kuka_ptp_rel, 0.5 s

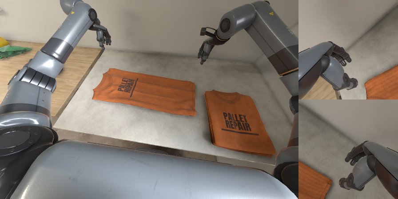R joints 60 59 -38 82 -118 82 -146, 650 -217 194, -14 2 -99, 99 -9 -14, 47, tips 16 15 123, 26 78 125, 6 79 125, -15 78 121. L joints 51 57 -27 78 61 -77 13, 706 371 197, -8 0 -100, -99 10 8, 47, tips 17 -15 124, 26 -78 125, 6 -78 125, -15 -79 121. Torso joints 609. Base. Head 8 58. Camera 119 10 549, 53 7 -85, 14 -99 0

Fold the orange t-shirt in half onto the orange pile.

R: PTP_REL {A1 0.02, A2 -0.08, A3 -0.04, A4 -0.15, A5 -0.02, A6 -0.06, A7 -0.07}
R: GRIP(46.7)
L: PTP_REL {A1 -5.34, A2 2.55, A3 1.77, A4 9.59, A5 -2.83, A6 -0.91, A7 8.77}
L: GRIP(75.8)
L: SET_thumb({thumb_x 0.1, thumb_y 14.4, thumb_z 0.3})
L: SET_index({index_x 1.2, index_y -14.6, index_z 0.1})
L: SET_middle({middle_x 0.0, middle_y -15.1, middle_z 0.0})
L: SET_ring({ring_x -0.9, ring_y -14.6, ring_z -0.2})
